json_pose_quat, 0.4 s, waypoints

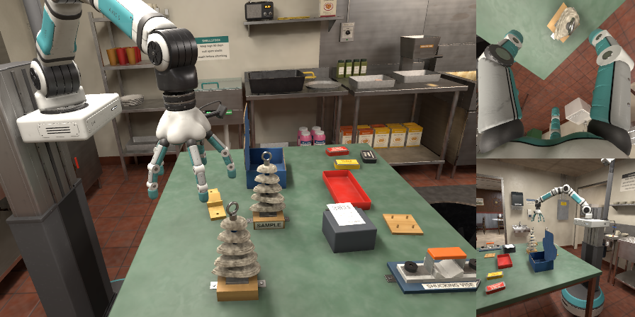R 533 -431 334, 1 0 -100, -19 -98 0, 155, tips 0 -85 147, 82 -27 147, 50 69 147, -51 69 147, -81 -26 147. Base. Camera 654 -1022 633, -3 91 -41, 100 1 -5
{"arm": {"position": [0.533, -0.431, 0.334], "rotation": [0.001, -0.995, 0.098, -0.004], "gripper": 0.155, "thumb": [0.000, -0.085, 0.147], "index": [0.082, -0.027, 0.147], "middle": [0.050, 0.069, 0.147], "ring": [-0.051, 0.069, 0.147], "little": [-0.081, -0.026, 0.147]}, "base": [0.000, 0.000, 0.000]}

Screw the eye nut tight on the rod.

{"arm": {"position": [0.528, -0.432, 0.336], "rotation": [0.002, -0.995, 0.098, -0.001], "gripper": 0.158, "thumb": [0.000, -0.090, 0.147], "index": [0.085, -0.028, 0.146], "middle": [0.053, 0.072, 0.146], "ring": [-0.052, 0.073, 0.146], "little": [-0.084, -0.027, 0.146]}, "base": [0.001, 0.000, 0.000]}
